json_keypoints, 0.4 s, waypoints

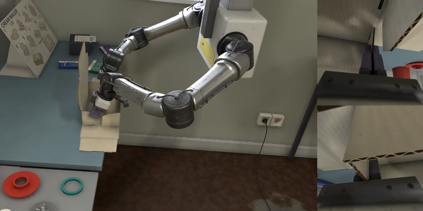R 545 -22 32, 25 -3 -97, 12 99 0, 2. L 599 202 59, 41 -3 -91, 9 100 0, 2. Base. Camera 642 1431 965, -20 -80 -57, -98 18 10
{"right": {"points": [515.0, -17.8, 147.8, 544.2, -32.7, 31.8, 546.8, -10.4, 31.8]}, "left": {"points": [550.1, 206.4, 168.9, 600.0, 213.3, 59.4, 598.0, 191.2, 59.3]}, "base": [0.0, 0.0, 0.000]}

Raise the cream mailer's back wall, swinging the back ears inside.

{"right": {"points": [512.6, -19.1, 145.2, 542.3, -34.8, 29.4, 545.0, -10.8, 29.3]}, "left": {"points": [550.2, 206.4, 166.9, 600.1, 214.1, 57.4, 597.9, 190.3, 57.3]}, "base": [-0.2, 0.0, 0.000]}
